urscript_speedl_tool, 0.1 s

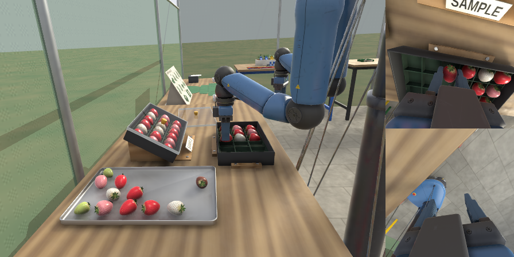R 432 331 1296, 0 100 0, 55 0 83, 71. L 107 363 921, 0 100 0, 6 0 100, 32. Base. Camera 421, -2 34 94, 100 5 0

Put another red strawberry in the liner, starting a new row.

speedl(in_tool([0.000, 0.000, 0.000, 0.00, 0.00, 0.00]), a=5) # right
rq_move(64) # right
speedl(in_tool([0.000, 0.000, 0.067, 0.00, 0.00, 0.00]), a=5) # left
rq_move(170) # left
set_base([0.000, 0.000, 0.00])
